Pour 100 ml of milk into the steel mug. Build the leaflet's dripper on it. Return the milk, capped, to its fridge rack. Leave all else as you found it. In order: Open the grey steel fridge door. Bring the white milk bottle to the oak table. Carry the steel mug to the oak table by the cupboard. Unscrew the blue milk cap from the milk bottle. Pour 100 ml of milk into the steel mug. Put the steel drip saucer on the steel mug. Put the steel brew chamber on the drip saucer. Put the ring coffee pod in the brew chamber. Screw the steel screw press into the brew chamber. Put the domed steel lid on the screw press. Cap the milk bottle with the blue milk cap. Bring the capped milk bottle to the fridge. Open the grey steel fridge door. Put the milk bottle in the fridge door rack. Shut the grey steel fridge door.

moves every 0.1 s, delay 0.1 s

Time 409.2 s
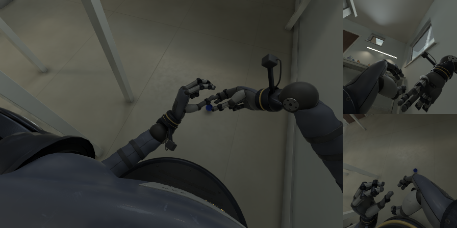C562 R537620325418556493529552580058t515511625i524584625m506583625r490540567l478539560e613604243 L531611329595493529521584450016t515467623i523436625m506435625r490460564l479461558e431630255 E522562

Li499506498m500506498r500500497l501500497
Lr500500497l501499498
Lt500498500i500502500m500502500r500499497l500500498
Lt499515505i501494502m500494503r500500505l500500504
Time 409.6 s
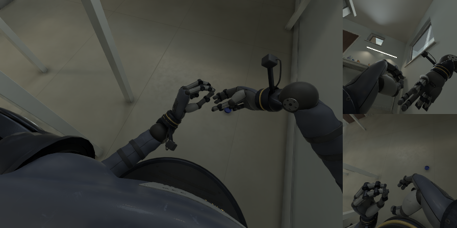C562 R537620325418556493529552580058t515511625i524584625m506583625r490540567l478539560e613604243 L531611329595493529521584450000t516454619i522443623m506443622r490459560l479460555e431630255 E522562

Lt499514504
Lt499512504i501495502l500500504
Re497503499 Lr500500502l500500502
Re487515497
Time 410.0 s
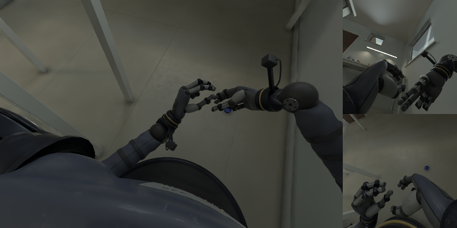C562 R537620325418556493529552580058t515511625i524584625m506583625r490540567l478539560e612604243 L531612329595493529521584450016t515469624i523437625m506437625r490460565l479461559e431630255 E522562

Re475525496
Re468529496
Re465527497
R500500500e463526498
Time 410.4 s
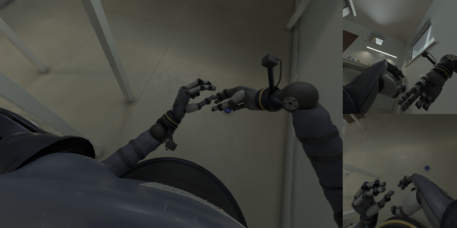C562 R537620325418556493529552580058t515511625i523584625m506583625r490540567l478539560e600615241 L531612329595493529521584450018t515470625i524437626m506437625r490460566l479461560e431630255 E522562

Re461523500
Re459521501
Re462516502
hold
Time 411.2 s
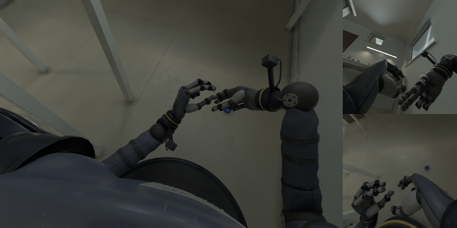C562 R537620325418556493529552580058t515511625i523584625m506583625r490540567l478539560e582625241 L531612329595493529521584450018t515470625i524437626m506437625r490460566l479461560e431630255 E522562

B511500500
B523500500
B536500498
B546500497
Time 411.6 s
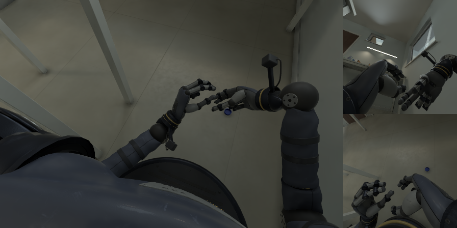C562 R538620325418556493529552580058t515511625i523584625m506583625r490540567l478539560e583625243 L531612329595493529521584450017t515470625i524437626m506437625r490460566l479461560e432630257 E522562

B555500497
B561499498
B564499499
B564500501
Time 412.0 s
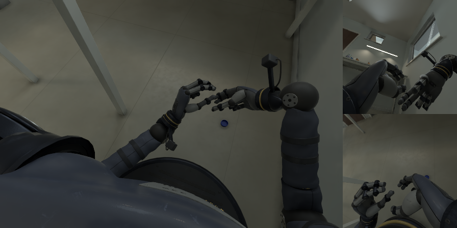C562 R537620325418556493529552580058t515511625i523584625m506583625r490540567l478539560e583625244 L531612329595493529521584450017t515470625i524437626m506437625r490460566l479461560e432630258 E522562

B562500502
B557500500
B550500500
B540500500
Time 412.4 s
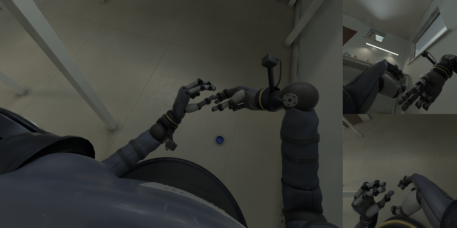C562 R537620325418556493529552580058t515511625i523584625m506583625r490540567l478539560e583625243 L531612329595494529521584450017t515470625i524437626m506437625r490460566l479461560e432630257 E522562

B528500500
B515500500
B505500496
B500500483
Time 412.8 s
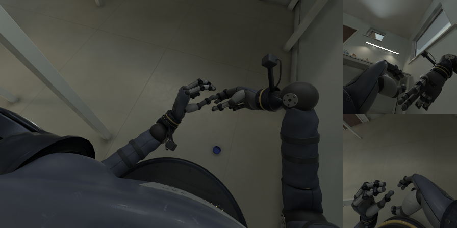C562 R537620325418556493529552580058t515511625i523584625m506583625r490540567l478539560e582625241 L531612329595493529521584450017t515469625i524437626m506437625r490460566l479461560e431630255 E522562

B499500465
R501500499 B499500450
L501500500 B500500442
B500500443
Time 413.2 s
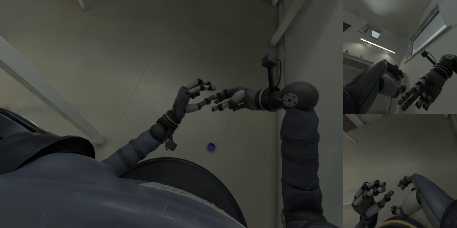C562 R538620325418556493529552580058t515511625i523584625m506583625r490540567l478539560e582625239 L531612329595493529521584450017t515469625i524437626m506437625r490460566l479461560e432630256 E522562

B500500453
R500500500 B500500470
L499500500
R499500501
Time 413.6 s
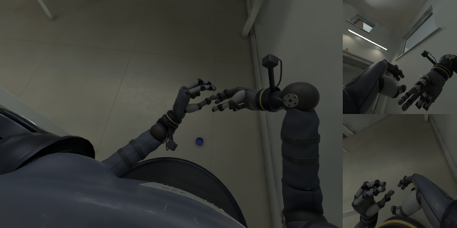C562 R538620325418556493529552580058t515511625i523584625m506583625r490540567l478539560e582625241 L531612329595493529521584450017t515469625i524437626m506437625r490460566l479461560e431630255 E522562

hold
hold
hold
hold
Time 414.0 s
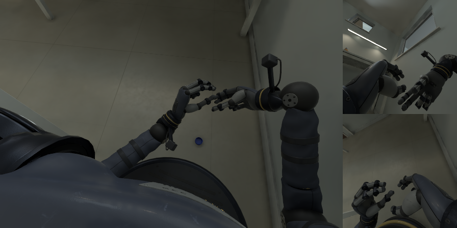C562 R537620325418556493529552580058t515511625i523584625m506583625r490540567l478539560e582625241 L531612329595493529521584450017t515469625i524437626m506437625r490460566l479461560e431630255 E522562

Le504501496
Le509501490
Le513501486
Le514501486
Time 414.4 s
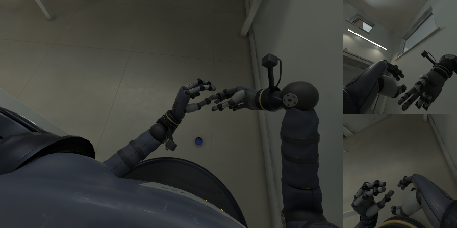C562 R537620325418556493529552580058t515511625i523584625m506583625r490540567l478539560e582625241 L531612329595493529521584450017t515469625i524437626m506437625r490460566l479461560e434630251 E522562

L494502503500500501500t500507500i500494500m500493500e506500491
L481507511499500503500t500515500i500485500m500485500e489498500
L479516516497500507500t500521500i500479500m500480500
L492529515495500512500
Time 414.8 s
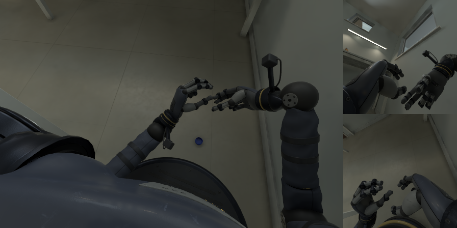C562 R537620325418556493529552580058t515511625i523584625m506583625r490540567l478539560e582625241 L526614332596497529518584449038t515480625i524426626m506426625r490460566l479461560e432630250 E522562

L504537512494501516500
L506540511494501517500
L503542510494500517500
L502542509495500518500
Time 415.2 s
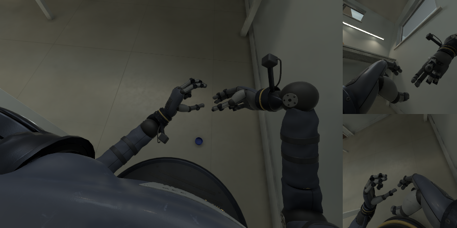C562 R537620325418556493529552580058t515511625i523584625m506583625r490540567l478539560e582625241 L527631337594521528499581442062t515492625i524415626m506415625r490460566l479461560e427629257 E522562

L503541507495501518500
L503541505495501518500
L503541503495501518500
L503541502496501518500
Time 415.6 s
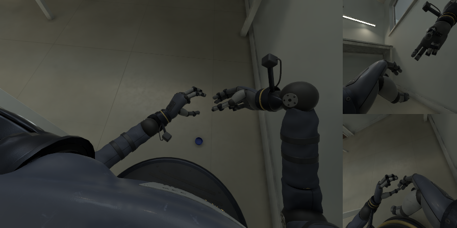C562 R537620325418556493529552580058t515511625i523584625m506583625r490540567l478539560e582625241 L528650340585547524478574436062t515492625i524415626m506415625r490460566l479461560e424628263 E522562

L503541500496501519500
L503539499496501519500
L503538497496501518500
L503538496497501518500
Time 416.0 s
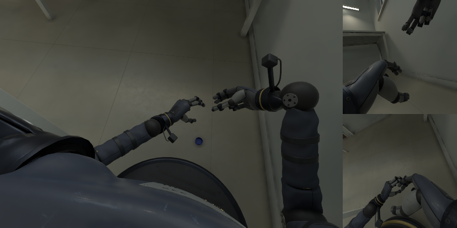C562 R537620325418556493529552580058t515511625i523584625m506583625r490540567l478539560e582625241 L529668340570569519458561432062t515492625i524415626m506415625r490460566l479461560e424627271 E522562

L504537495497501518500
L504535494497501518500
L504534493497501518500
L504532492497501519500e510498520
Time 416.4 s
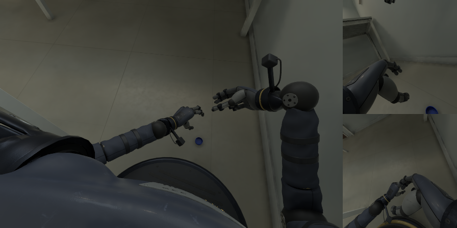C562 R537620325418556493529552580058t515511625i523584625m506583625r490540567l478539560e582625241 L529685337549586515443544431062t515492625i524415626m506415625r490460566l479461560e427628277 E522562

L504530491498501519500e513499520
L504529491499501518500e517500516
L506528489498502518500e522501511
L509526488498501519500e527502509
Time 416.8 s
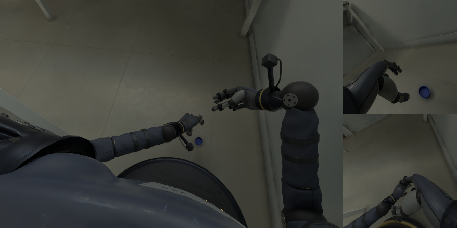C562 R537620325418556493529552580058t515511625i523584625m506583625r490540567l478539560e582625241 L530699333525596511433525430062t515492625i524415626m506415625r490460566l479461560e435628284 E522562

L514524486499501519500
L520522483499501518500e541502505
L520517485499501515500e538500504
L511508492
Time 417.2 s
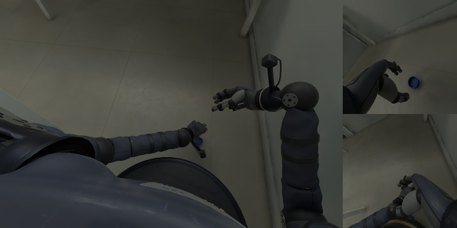C562 R537620325418556493529552580058t515511625i523584625m506583625r490540567l478539560e582625241 L536709327498600509428505431062t515492625i524415626m506415625r490460566l479461560e450628286 E522562

hold
L500499500500500500500
hold
L500500500
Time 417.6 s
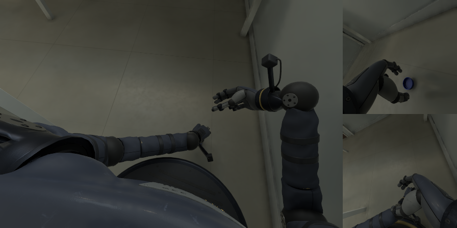C562 R537620325418556493529552580058t515511625i523584625m506583625r490540567l478539560e582625241 L537710326494599509427502431062t515492625i524415626m506415625r490460566l479461560e452628286 E522562

hold
Le499497508
Le499495514
L500501501e500495513
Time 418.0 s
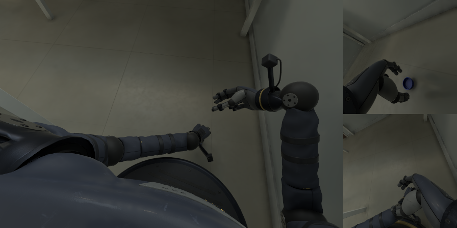C562 R537620325418556493529552580058t515511625i523584625m506583625r490540567l478539560e582625241 L537710326494599509427502432062t515492625i524415626m506415625r490460566l479461560e451627289 E522562

L501512500e507498505
L501522501e514500499
L501520500e514500498
L501513500e510499500
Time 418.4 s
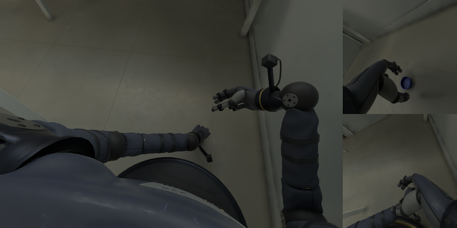C562 R537620325418556493529552580058t515511625i523584625m506583625r490540567l478539560e582625241 L538716326494599509427502431062t515492625i524415626m506415625r490460566l479461560e456627290 E522562

L501509500e507499502
L500508501e506499503
L499505500
hold
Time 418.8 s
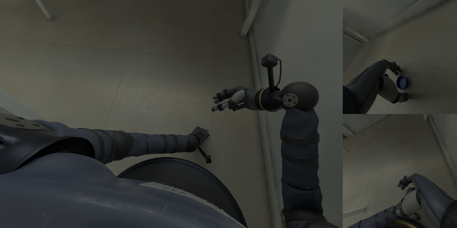C562 R537620325418556493529552580058t515511625i523584625m506583625r490540567l478539560e582625241 L538720326494599509427502432062t515492625i524415626m506415625r490460566l479461560e458626291 E522562

hold
Lt500500499
Lt500497499i500504500m500504500
Lt500489500i500512500m500512500
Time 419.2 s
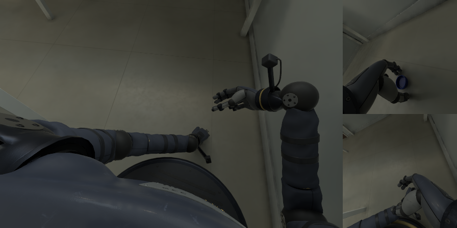C562 R537620325418556493529552580058t515511625i523584625m506583625r490540567l478539560e582625241 L538720326494599509427502431061t515492624i524415626m506415625r490460566l479461560e458626291 E522562

Lt500487500m500512500
Lt500489500i500512500m500512500
Lt500490500i500513500m500511500
Lt500497500i500508500m501500500
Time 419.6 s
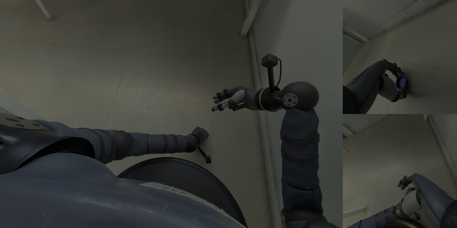C562 R537620325418556493529552580058t515511625i523584625m506583625r490540567l478539560e582625241 L538720326494599509427502431037t515481624i524427626m506429626r490460566l479461560e458626291 E522562

Lt501493499i499502499m500503498r500500499l500500499
Lt502484496i499503498m500507497r500500497l500500497
Lt502478494i499507497m499511496l501500497
Li499508498r500500497
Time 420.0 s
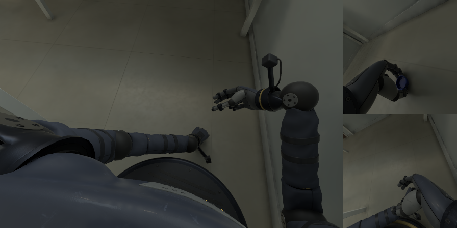C562 R537620325418556493529552580058t515511625i523584625m506583625r490540567l478539560e582625241 L538720326494599509427502431034t515479624i524429625m506429625r490460564l478461558e458626291 E522562

Lt501478495i499512498m500514496r500500497l501499498
Ll501500498
Lt501481495i499511498m500513496r500500497l500500498
R500498500 L500499500t501478494l500500498
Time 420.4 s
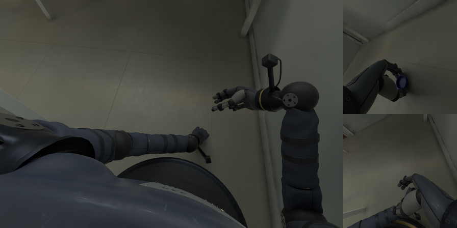C562 R537620325418556493529552580058t515511625i523584625m506583625r490540567l478539560e582625241 L538720326494599509427502431033t515479624i524430626m506430625r490460561l479460555e458626291 E522562

R500487501502498504500 L500494500t501477494r500499497l500500498
R500475502503496507500 L501486500t501481495i498509498m500511496l500499498
R500470502504496509500 L501473500t501484496i499507498m500510497r500499498l500499498
R499470502504496509500i500499500e508493510 L501464500r500499498
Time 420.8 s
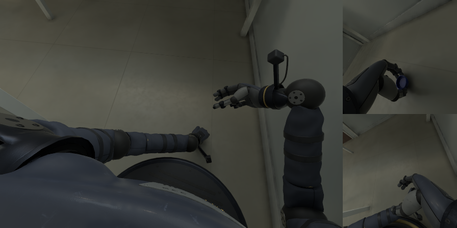C562 R537613325414551491522552583058t515511625i523584625m506583625r490540567l478539560e582624244 L538716326494599509427502431033t515479624i524430626m506430625r490459558l479460552e454626292 E522562

R499469503504496509500e514490510 L503463496498500496500t501483496l500499499
R500469503504495509500e510491511 L508467492496501492500t501480495i498508498m500511496r499499499
R500470502504495509500 L511475488494501487500t502478495i498509498m500512496r499499499
R500472502504496508500 L513480486493502484500t501480495i499508498m500511496r500498499
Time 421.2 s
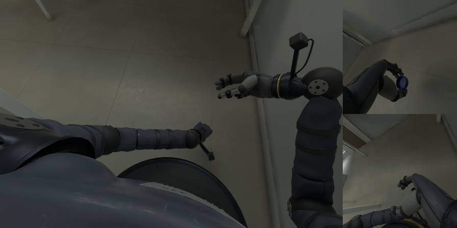C562 R537600326409540488510549587057t515511625i523583625m506583625r490540567l478539560e586620249 L541701324503600505427505432034t515479624i524430625m506430625r490458556l478459551e445625294 E522562

R499482501502498505500 L513481486493501482500t501478494i499509498m500512496
R500493501 L512479488494500481500t501484497i499507499m500509497
L510477490494500481500
L508476492494500481500t501483496m500510497
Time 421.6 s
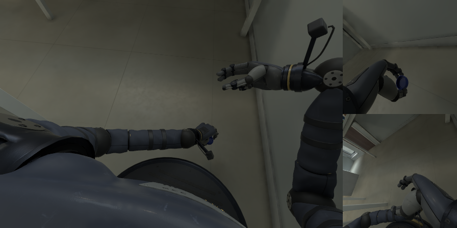C562 R537593327407535487505547588057t515511625i523583625m506583625r490540567l478539560e586619251 L547692318529596496429518432034t515479624i524430625m506430625r490456556l478458551e439626291 E522562

L507473494495500481500t501482496
L505471496496499481500
L502469499497498480500t501483496
L500468501497498480500t501481496i499508498
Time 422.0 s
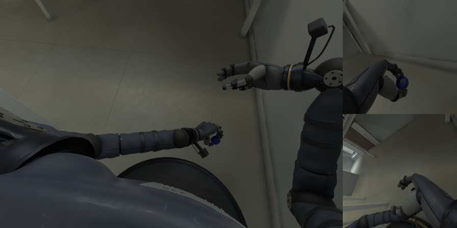C562 R537593327407535487505547588057t515511625i523583625m506583625r490540567l478539560e586619251 L550680315554583490437533429034t515479624i524430626m506430625r490456556l478458551e433627284 E522562

L498467503498498480500t502479495i499509498m500512496
L496466504499497481500t502476494i499510498m500513496
L493465505500497481500
L490465507500496480500
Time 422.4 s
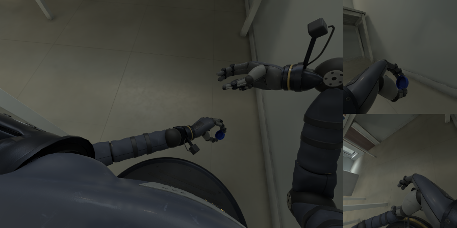C562 R537593327407535487505547588057t515511625i523583625m506583625r490540567l478539560e586619251 L550664317576564491451547426033t515479624i524431626m507430625r490456556l478458551e428628275 E522562

L487464508501496480500t502477494i498510497m499513495
L485464508502495481500
L482464509504495481500e500502472
L480464509504494481500
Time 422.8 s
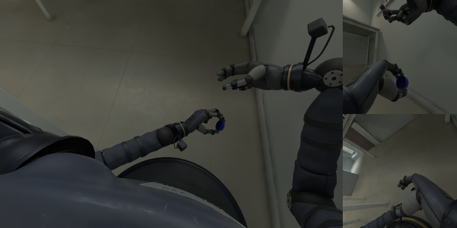C562 R537593327407535487505547588057t515511625i523583625m506583625r490540567l478539560e586619251 L544648320591540497471560425033t515479624i524431625m506430625r490456556l478458551e426629264 E522562

L478464508505494482500
L476464507506494482500
L473466506506494482500
L471466504507494483500
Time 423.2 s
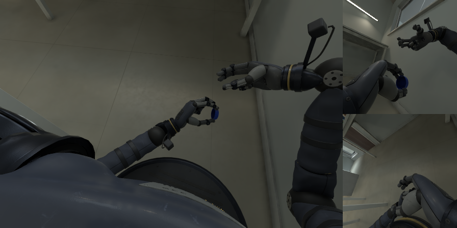C562 R537593327407535487505547588057t515511625i523583625m506583625r490540567l478539560e586619251 L534631324599515508495571430033t515479624i524431625m506430625r490456556l478458551e426629255 E522562

L468467502509493484500
L467467500510493484500
L468470497510493485500
L468471495510494486500
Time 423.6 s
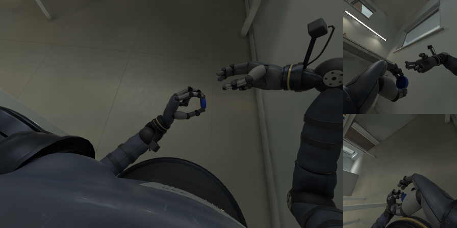C562 R537593327407535487505547588057t515511625i523583625m506583625r490540567l478539560e586619251 L520616325598490518519578440033t515479624i524431625m506430625r490456556l478458551e426627247 E522562

L469474493510494487500
L472477493510495489500
L483486495506497493500
hold
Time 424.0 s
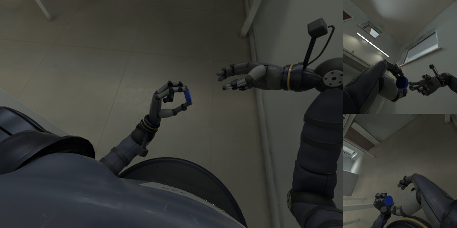C562 R537593327407535487505547588057t515511625i523583625m506583625r490540567l478539560e586619251 L508605322593471523536581454033t515479624i524431625m506430625r490456556l478458551e425626242 E522562

Lt501480495i499508498m500511496
Lt501484496i499506499m500509497
L500500500
hold
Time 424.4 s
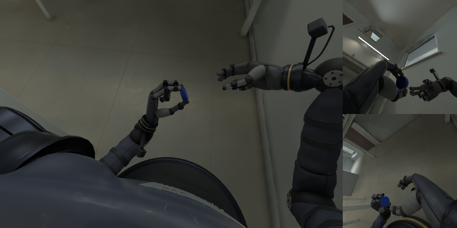C562 R537593327407535487505547588057t515511625i523583625m506583625r490540567l478539560e586619251 L507604322592470523538581455034t515479624i524430625m506430625r490456556l478458551e425626242 E522562

R493503499
R481507497500500501500e500503494
R472510495e501504492
R470512494
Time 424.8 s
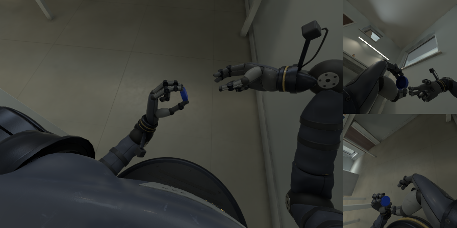C562 R531595326407534487504547588057t515511625i523583625m506583625r490540567l478539560e586620249 L507604322592470523538581455034t515479624i524430626m506430625r490456556l478458551e425626242 E522562

R470512495
R470512495500499501500e494504495
R474510496e501501496
R481508497e499501497
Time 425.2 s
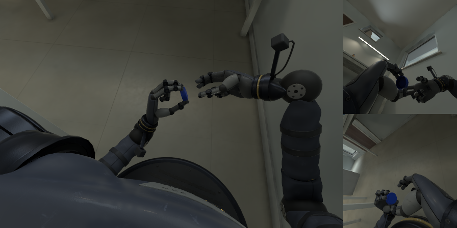C562 R519600323407533486503547588057t515511625i523583625m506583625r490540567l478539560e583622247 L507604322592470523538581455034t515479624i524430626m506430625r490456556l478458551e425626242 E522562

R486505497
R489503498
R491503499
R491503499e501500500
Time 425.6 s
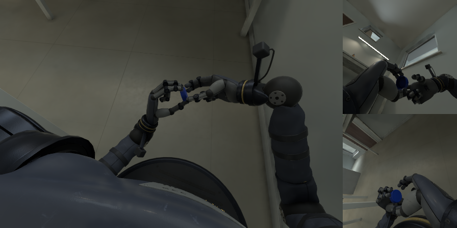C562 R513602323407533486503547588057t515511625i523583625m506583625r490540567l478539560e581623246 L507604322593470523538581455034t515479624i524430626m506430625r490456556l478458551e425626242 E522562

R493503499e504499500
R497501499e503499500
hold
hold
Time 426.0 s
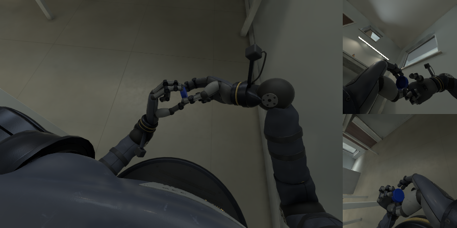C562 R510603322407533486503547588057t515511625i523583625m506583625r490540567l478539560e582623246 L507604322592470523538581455034t515479624i524430626m506430625r490456556l478458551e425626242 E522562

hold
R500500501t500508500i500491500m500492500
Rt500512500i500488500m500488500
R500500501t500511500i500488500m500488500
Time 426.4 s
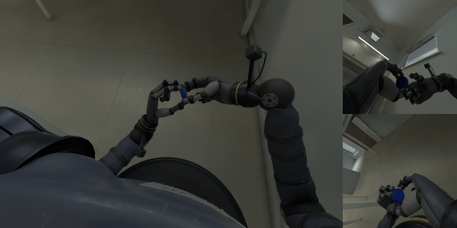C562 R510603322407533486503547588049t515515625i524578625m506579625r490540567l478539560e582623247 L507604322593470523538581455034t515479624i524430626m506430625r490456556l478458551e425626242 E522562

Rt500511500i500488500m500488500
Rt500501500i500499500m500499500
Rt501510498i499496499m500496498r500500498l501500498
Rt502522494i499491497m499491496r500500497l501500497 Lt499487498i499506499m500508498
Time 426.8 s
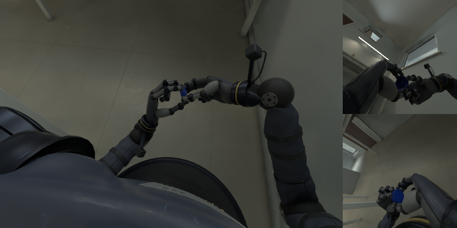C562 R510603323407533486503547588037t515520625i524572626m507572626r490540566l478539560e582623247 L507604322592470523538581455034t515479624i524430626m506430625r490456556l478458551e425626242 E522562

Rt503528491i498486496m499487495r500500497 Lt500496499i500502499m500503499
Rm499487495r500500497l501500497 Lt500501500i500499500m500499500
Rt503528491i498483496m500484494r500500497 Lt500502500i500498500m500498500
Rm500484495r500500497l501500498 Lt500503500i500497500m500497500
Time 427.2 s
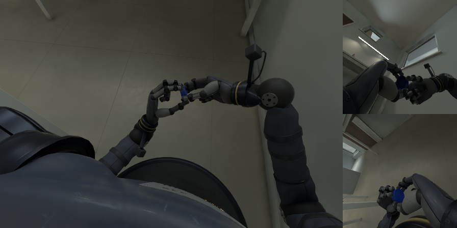C562 R510603322407533486503547588034t515523624i523572625m506571625r490540562l479539556e582623247 L507604322593470523538581455037t516481624i524429626m506429626r490456556l478458551e425626242 E522562

Rr500500497l500500498 Lt500504500i500496500m500496500
Lt500511500i500487500m500488500r500502504l500500503
Rr500501497l500500498 Lt500509500m500488500l500501503
Lr500502507l501502506
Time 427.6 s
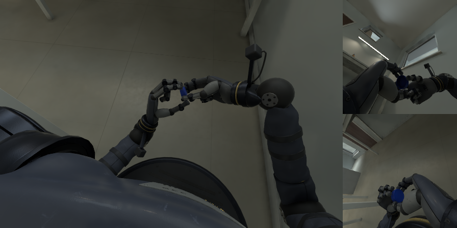C562 R510603322407533486503547588033t515522624i524571625m506570625r490540559l479539554e582623247 L507604322593470523538581455054t516488624i524419626m506420626r490458558l478459553e425626242 E522562

Lr500501504
Rt502529491r500501498l500501499 Lr499500504l500500503
Lr500500502l500500502
Lr500500502
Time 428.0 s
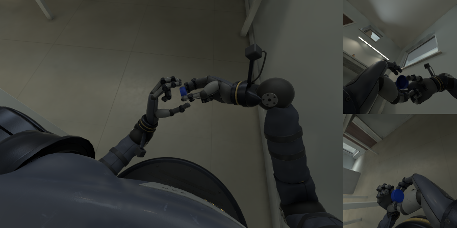C562 R510603322407533486503547588033t515522624i524571625m506570625r490541557l479540552e582623247 L507604322593470523538581455062t516492624i524415626m506414625r490459564l478460558e425626242 E522562

Rr499501499l500501499
Lr500501501l500500501
L500499500m501500500r500501501
hold
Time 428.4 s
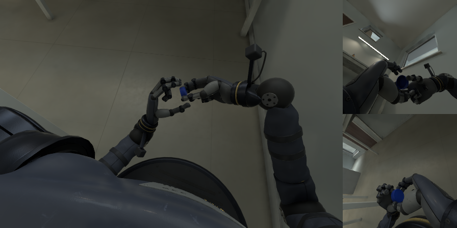C562 R510603322407533486503547588033t515522624i524571625m506570625r490542556l478541551e582623247 L507604322593470523538581455062t516492624i524415626m506414625r490460565l478461559e425626242 E522562

hold
R501499500
R504498500
R509497501
